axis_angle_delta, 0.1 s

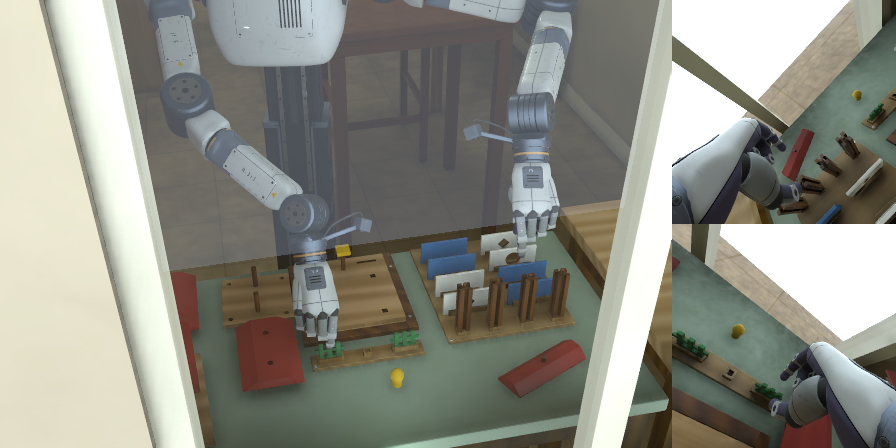R 652 131 63, 0 0 -100, 97 23 0, 17, tips 15 24 124, 15 69 125, 6 44 74, -10 40 66, -21 39 60. L 547 472 200, 0 0 -100, -100 0 0, 32, tips 15 -14 124, 15 -79 125, 6 -44 75, -10 -40 66, -21 -39 59. Base. Camera 1729 257 1066, -81 -8 -57, -6 100 -4

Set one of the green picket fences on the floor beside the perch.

right position: 0.0 0.0 0.0; gripper: 1.7; thumb: -0.1 0.0 0.0; index: 0.0 0.0 0.0; middle: 0.0 0.0 0.0; ring: 0.0 -0.1 0.0; little: 0.0 0.0 0.0
left position: 0.0 -0.1 0.0; rotation: -0.07 -1.00 -0.03 0.1; gripper: 3.3; thumb: -0.1 0.1 0.0; middle: 0.0 0.0 0.0; ring: 0.0 0.0 0.0; little: 0.0 0.0 0.0
base: 0.0 0.0 0.0
